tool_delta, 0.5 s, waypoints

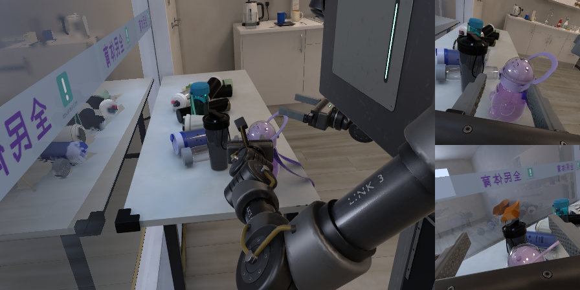R 191 342 930, -83 -14 54, 54 0 84, 110. L 60 403 838, 6 13 99, 100 0 -6, 58. Camera 618, -3 44 90, 100 7 0

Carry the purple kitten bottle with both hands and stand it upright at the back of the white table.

R376500483 L376500516
